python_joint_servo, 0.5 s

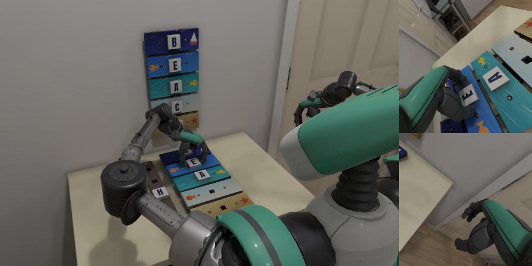R joints 106 79 -79 119 77 -78 41, 484 -298 1085, 0 0 -100, 100 0 0, 47, tips 15 15 124, 24 78 126, 6 78 125, -10 40 66, -22 39 59. L joints 103 34 -94 69 126 -72 -61, 570 95 997, -1 0 -100, 2 100 0, 44, tips 15 -16 124, 24 -76 125, 6 -76 125, -10 -43 56, -22 -41 52. Torso joints 244. Base. Camera -214 417 1617, 79 -35 -51, -41 -91 0
right.servo_j([1.855, 1.378, -1.377, 2.081, 1.352, -1.369, 0.712])
right.gripper.move(0.047)
right.move_thumb(0.015, 0.015, 0.124)
right.move_index(0.024, 0.078, 0.126)
right.move_middle(0.006, 0.078, 0.125)
right.move_ring(-0.010, 0.040, 0.066)
right.move_little(-0.022, 0.039, 0.059)
left.servo_j([1.792, 0.600, -1.640, 1.211, 2.208, -1.248, -1.064])
left.gripper.move(0.044)
left.move_thumb(0.015, -0.016, 0.124)
left.move_index(0.024, -0.076, 0.125)
left.move_middle(0.006, -0.076, 0.125)
left.move_ring(-0.010, -0.043, 0.056)
left.move_little(-0.022, -0.041, 0.052)
torso.move(0.244)
base.move(0.000, 0.000, 0.000)

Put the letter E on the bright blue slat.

right.servo_j([1.858, 1.377, -1.375, 2.082, 1.354, -1.373, 0.713])
right.gripper.move(0.048)
right.move_middle(0.006, 0.078, 0.126)
right.move_little(-0.021, 0.039, 0.059)
left.servo_j([1.846, 0.614, -1.671, 1.221, 2.246, -1.264, -1.062])
left.gripper.move(0.048)
left.move_thumb(0.015, -0.015, 0.124)
left.move_index(0.024, -0.077, 0.125)
left.move_middle(0.006, -0.079, 0.125)
left.move_ring(-0.010, -0.039, 0.064)
left.move_little(-0.021, -0.038, 0.057)
torso.move(0.243)
